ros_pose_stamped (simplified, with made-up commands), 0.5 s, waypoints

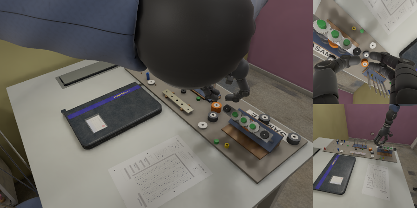R 434 -845 173, 6 9 -99, 4 100 9, 19, tips 0 -22 159, 15 20 160, -15 20 160. Base. Camera -230 -836 705, 72 25 -65, 27 -96 -7
pose: {position: {x: 0.4338, y: -0.8448, z: 0.1730}, orientation: {x: 0.019, y: 0.998, z: 0.044, w: 0.031}}
gripper: {position: 0.0194}
thumb: {thumb_x: 0.0000, thumb_y: -0.0219, thumb_z: 0.1585}
index: {index_x: 0.0152, index_y: 0.0199, index_z: 0.1603}
middle: {middle_x: -0.0152, middle_y: 0.0200, middle_z: 0.1604}
base: {forward: 0.0000, left: 0.0000, turn_left: 0.000}

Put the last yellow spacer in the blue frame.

pose: {position: {x: 0.3479, y: -0.8694, z: 0.1043}, orientation: {x: 0.190, y: 0.979, z: 0.045, w: 0.051}}
thumb: {thumb_x: 0.0000, thumb_y: -0.0220, thumb_z: 0.1589}
index: {index_x: 0.0152, index_y: 0.0200, index_z: 0.1602}
middle: {middle_x: -0.0152, middle_y: 0.0202, middle_z: 0.1603}
